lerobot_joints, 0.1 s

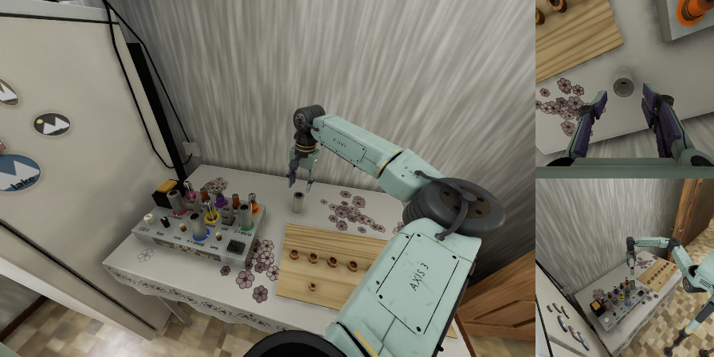R joints 37 104 -83 90 -75 97 -111, 756 92 140, 0 0 -100, 25 97 0, 56. Torso joints 573. Base. Head 20 38. Camera 237 30 565, 74 27 -62, 34 -94 0
{"j1.pos": 36.9, "j2.pos": 104.5, "j3.pos": -83.1, "j4.pos": 90.3, "j5.pos": -75.3, "j6.pos": 96.9, "j7.pos": -110.6, "grip.pos": 47, "t1.pos": 572.8, "forward.pos": 0.0, "left.pos": 0.0, "turn_left.pos": 0.0, "pan.pos": 20.1, "tilt.pos": 38.0}

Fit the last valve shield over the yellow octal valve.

{"j1.pos": 37.5, "j2.pos": 102.5, "j3.pos": -84.8, "j4.pos": 92.1, "j5.pos": -77.2, "j6.pos": 94.8, "j7.pos": -110.1, "grip.pos": 47, "t1.pos": 572.8, "forward.pos": -0.1, "left.pos": 0.1, "turn_left.pos": 0.0, "pan.pos": 20.1, "tilt.pos": 38.0}
